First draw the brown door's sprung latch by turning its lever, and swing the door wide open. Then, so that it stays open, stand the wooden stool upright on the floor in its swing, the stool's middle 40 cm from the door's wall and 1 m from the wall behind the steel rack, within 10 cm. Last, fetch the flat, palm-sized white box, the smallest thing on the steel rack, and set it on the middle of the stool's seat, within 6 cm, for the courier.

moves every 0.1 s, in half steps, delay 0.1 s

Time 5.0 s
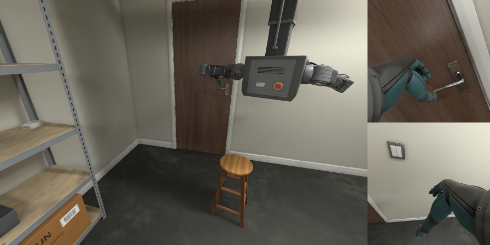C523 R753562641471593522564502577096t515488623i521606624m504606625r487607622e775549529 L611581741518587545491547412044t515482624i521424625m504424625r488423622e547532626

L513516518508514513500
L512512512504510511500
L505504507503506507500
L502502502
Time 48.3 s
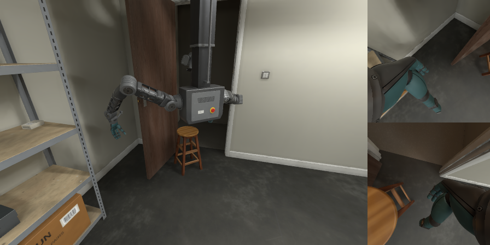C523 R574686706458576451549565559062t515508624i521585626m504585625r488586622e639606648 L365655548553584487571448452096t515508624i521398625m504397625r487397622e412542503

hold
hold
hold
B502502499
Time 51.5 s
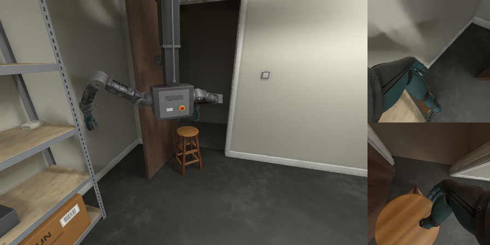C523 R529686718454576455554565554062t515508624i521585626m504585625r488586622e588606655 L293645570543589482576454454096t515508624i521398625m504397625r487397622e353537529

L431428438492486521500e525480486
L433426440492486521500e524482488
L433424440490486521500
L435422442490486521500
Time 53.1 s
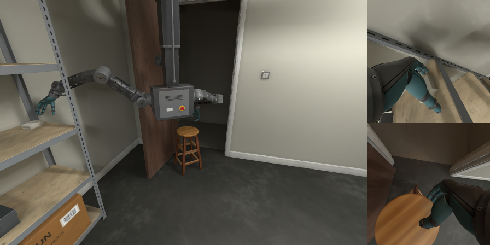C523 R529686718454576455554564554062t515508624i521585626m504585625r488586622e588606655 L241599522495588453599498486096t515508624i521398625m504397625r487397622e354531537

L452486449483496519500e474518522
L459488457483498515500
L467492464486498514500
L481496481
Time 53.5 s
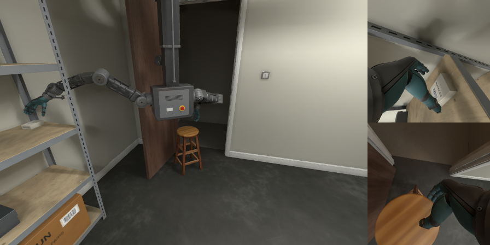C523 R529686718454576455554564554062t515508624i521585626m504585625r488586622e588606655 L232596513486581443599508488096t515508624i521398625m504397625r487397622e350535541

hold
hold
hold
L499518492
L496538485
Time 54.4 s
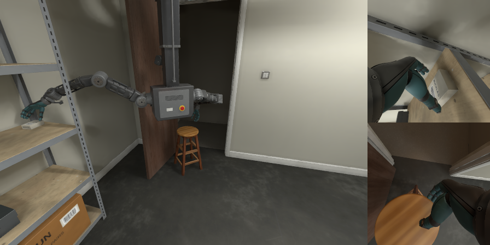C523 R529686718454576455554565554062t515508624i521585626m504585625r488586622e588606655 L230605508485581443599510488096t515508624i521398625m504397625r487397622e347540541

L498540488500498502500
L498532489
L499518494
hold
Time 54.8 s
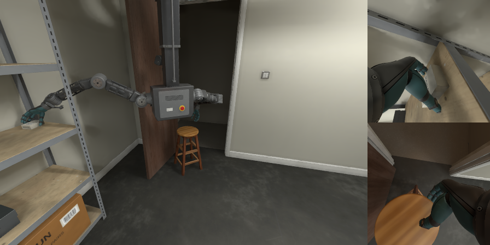C523 R529686718454576455554564554062t515508624i521585626m504585625r488586622e588606655 L230612506485580442599510489096t515508624i521398625m504397625r487397622e345542542

hold
Lt501494500i500503500m500505500r500504500
hold
Li500504499m500506500r500504500
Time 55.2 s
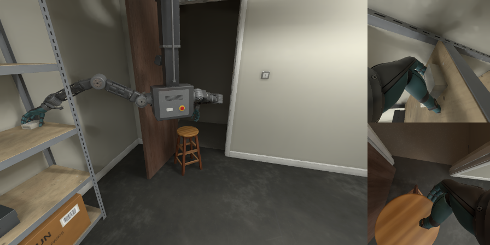C523 R529686718454576455554564554062t515508624i521585626m504585625r488586622e588606655 L230613506486580442599510489091t513506624i521401626m504401625r487400622e345542541

Lt502493501i500504500m500505501r500504500
Lt502492501i500505500m500505500r500504500
Li500506500m500505500r500504500
Lt502494501m500505500r500504500
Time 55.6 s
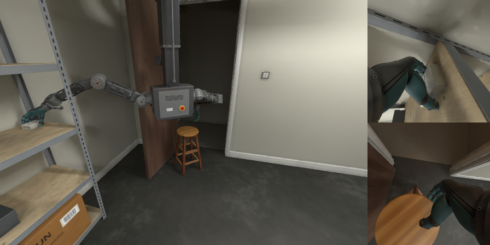C523 R529686718454576455554565554062t515508624i521585626m504585625r488586622e588606655 L230613505486580442599510489079t513501624i521407625m504408625r487405622e345542541

Lt502494500i500505500m500505500r500504500
Li500505500m500505500r500504500
Lt503495500i500505500m500505500r500504500
Lt502494500i500505500m500505500r500504500
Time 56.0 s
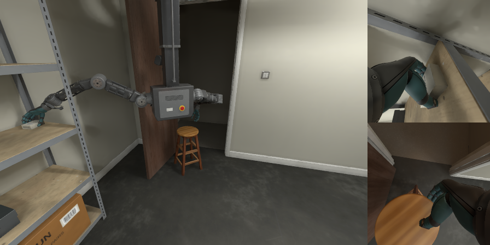C523 R529686718454576455554565554062t515508624i521585626m504585625r488586622e588606655 L230613506485580442599510489070t513497624i521413625m504412625r487409622e345542541

Lt502499501i500505500m500499500r500504500
Lt502497501i500501500m500501500r500507500
Lt503492501i500503500m500502500r500507500
Lt503485500i500506500m500504499
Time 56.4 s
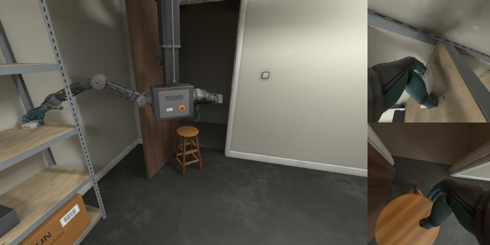C523 R529686718454576455554565554062t515508624i521585626m504585625r488586622e588606655 L230613506485580442599510489068t513497624i521415625m504414626r487417622e345542541

Lt503482500i500508500m500505500r500501500
L504492501r501502500e503492509
L510474504500500500500
L519456507i500508500m500505499
L529450509t500485500
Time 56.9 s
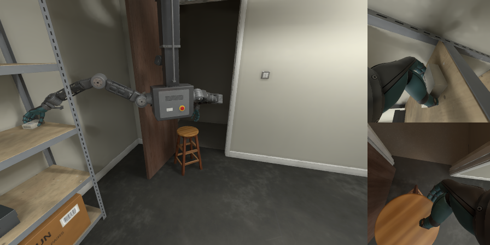C523 R529686718454576455554564554062t515508624i521585626m504585625r488586622e588606655 L232610506486580442599510489065t515495625i521415625m504414626r488418622e347539542

L529462509i500509500
L517480505
Lt499485499
hold
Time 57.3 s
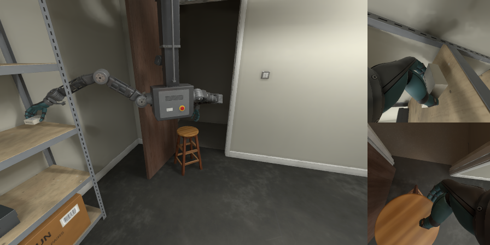C523 R529686718454576455554564554062t515508624i521585626m504585625r488586622e588606655 L236604507485580442599510489065t515495625i521415626m504414626r488418622e350533543

L500500500
L501500504500502500500
L506500523500512500500
L511500542500522500500
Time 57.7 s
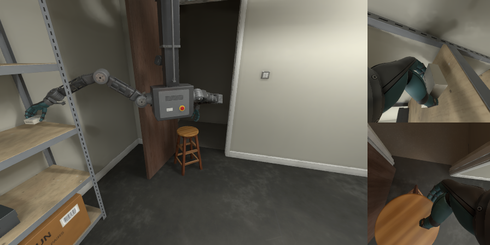C523 R529686718454576455554564554062t515508624i521585626m504585625r488586622e588606655 L236604508485580442599510488065t514495624i521415626m504414626r488418622e351533543

L517500558500530500500
L520502564500534500500
L519502568500536500500
L519502568500536500500
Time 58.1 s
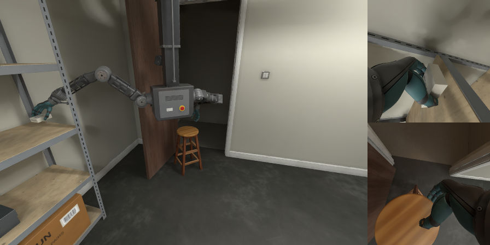C523 R529686718454576455554564554062t515508624i521585626m504585625r488586622e588606655 L239604520473580447594510468065t514495624i521415626m504414626r488418622e356527542

L519504566500534500500
L521504566500534498500t499485499m501505499
L522514575501534496500
L523522581501532492500e512518441
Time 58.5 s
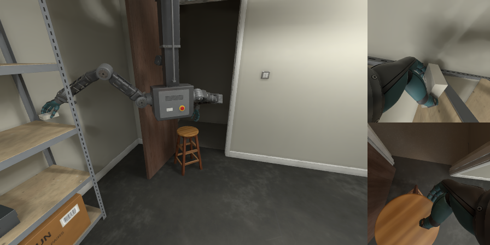C523 R529686719454576455554564554062t515508624i521585626m504585625r488586622e588606655 L243605534461580455583510446065t513495624i521415626m504414626r488418622e361526535

L522538575498528488500e498528451
L518548564498522486500
L513554545496518485500
L509548530496512487500
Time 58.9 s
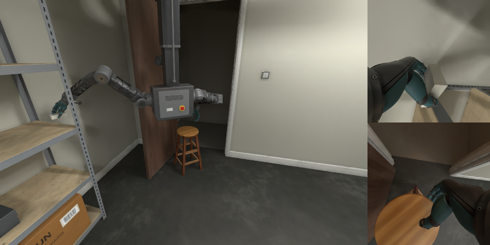C523 R529686719454576455554564554062t515508624i521585626m504585625r488586622e588606655 L247611547460583461574504433065t513495624i522416626m505414626r488418622e361530528

L506530515
hold
L500502500500500500500
hold
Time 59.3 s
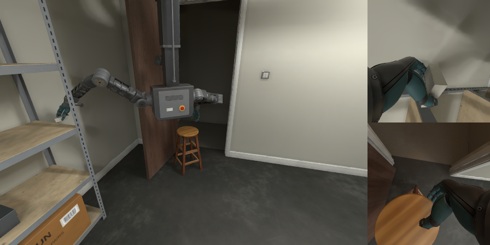C523 R529686719454576455554564554062t515508624i521585626m504585625r488586622e588606655 L248618551462584461570499429065t513495624i522416626m505414626r488418622e358534526

hold
B499499499
B496495498
B493489495
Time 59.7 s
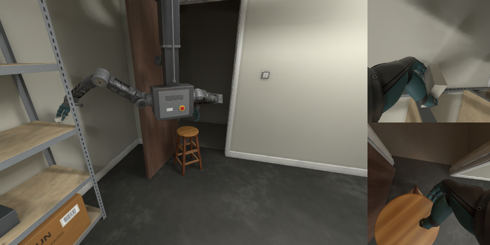C523 R529686718453576455554565554062t515508624i521585626m504585625r488586622e589606654 L248618551462584461570499428065t513495624i522416626m505414626r488418622e359534526

Lt501485500i499508499m499505499 B489483492
B484477489
B480471487
B477466484
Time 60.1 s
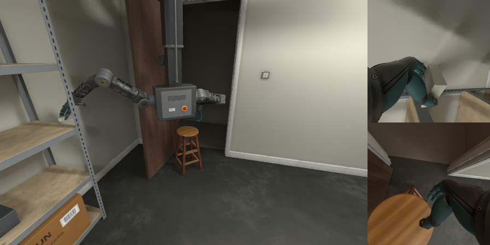C523 R541686715452576456555564553062t515508624i521585626m504585625r488586622e601606648 L256617554461584462568499427065t513495624i521416625m504414625r488418622e367534527

B474461481
B471455479
B469450478
B467445476
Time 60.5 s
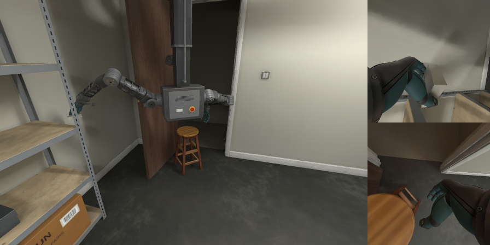C523 R567686706450576459558565550062t515508624i521585626m504585625r488586622e625606636 L274617561459584464564499423065t513495624i521415625m504414625r488418622e385534528

B466441474
B465438472
B465435471
B465432471
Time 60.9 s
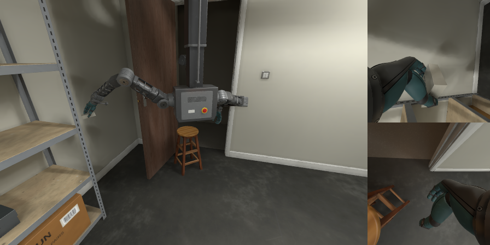C523 R604686694447576463562564545062t515508624i521585626m504585625r488586622e657606619 L301618570457584468558499419065t513495624i521415625m504414625r488418622e409534529

B466429470
B467428470
B468427469
B470427470
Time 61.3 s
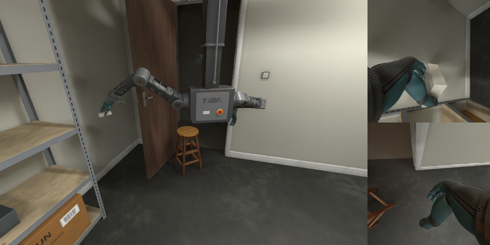C523 R640686680445576467565564541062t515508624i521585626m504585625r488586622e683606605 L329618579455584471552499415065t513495624i521415625m504414625r488418622e430534530

B472428470
B475430471
B477432472
L498498500 B479435474
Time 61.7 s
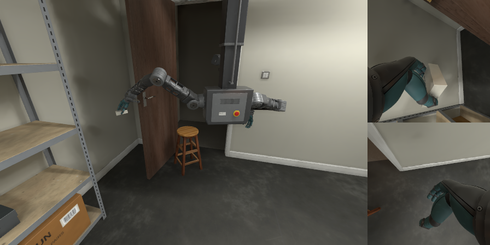C523 R685686662442576472568564535062t515508624i521585626m504585625r488586622e725606581 L366618590452584475544499410065t513495624i521415625m504414625r488418622e466534533

B482438475
B485442477
B486447479
B488452481
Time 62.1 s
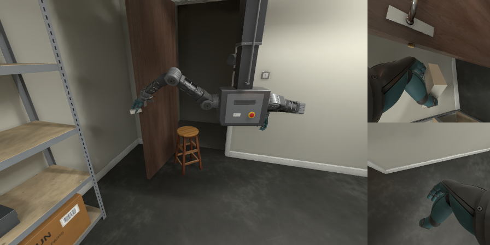C523 R717686648440576476570564530062t515508624i521585626m504585625r488586622e751606565 L394618598451584478538499408065t513495624i521415625m504414625r488418622e489534534

B491458483
B493465486
B494471488
B496478491
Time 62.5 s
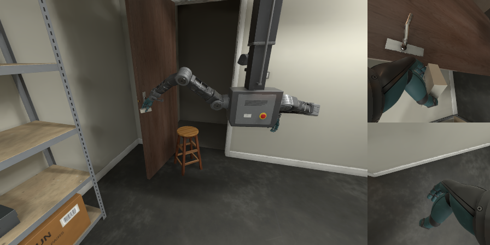C523 R737686640439576478572564527062t515508624i521585626m504585625r488586622e764606557 L412618603450584480534499406065t513495624i521415625m504414625r488418622e501534535

B497485494
B498492497
hold
hold
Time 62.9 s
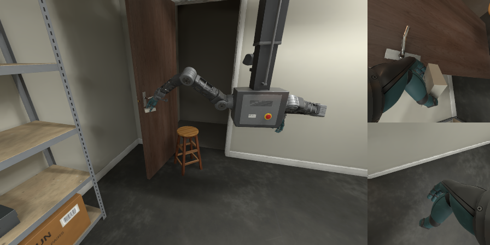C523 R745686635439576480572564526062t515508624i521585626m504585625r488586622e771606553 L420618605449584481532499405065t513495624i521415625m504414625r488418622e508534536

hold
hold
hold
L516516525500510500500
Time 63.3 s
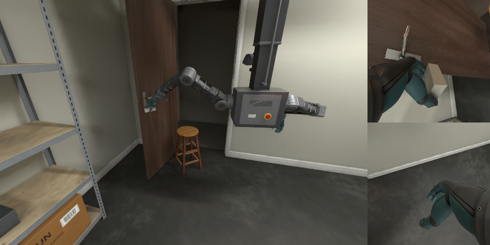C523 R745686636439576480572564526062t515508624i521585626m504585625r488586622e771606553 L419618605449584481532499405065t513495624i521415625m504414625r488418622e508534535

L532530552500520498500
L550546575502528498500
L555550582502530498500
L561556585502532498500
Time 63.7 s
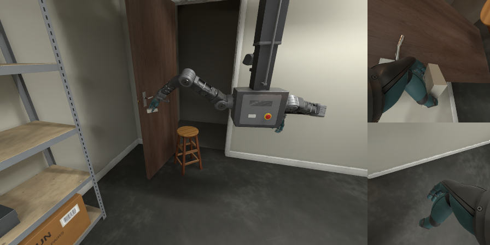C523 R745686636439576480572564526062t515508624i521585626m504585625r488586622e771606553 L425622614448585488522499402065t513495624i521415625m504414625r488418622e506537536

L563556585503532496500
L565558584503532496500e472544522
L565558582503532496500
L566560578502530498500
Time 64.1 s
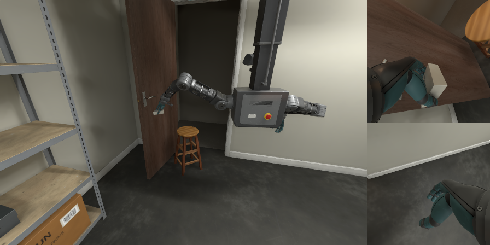C523 R745686636439576480572564526062t515508624i521585626m504585625r488586622e771606553 L437634631448586501500501400065t513495624i521415625m504414625r488418622e500545541

L568558578502530498500
L571560575502530498500
L571560575502530498500
L571562573502528498500
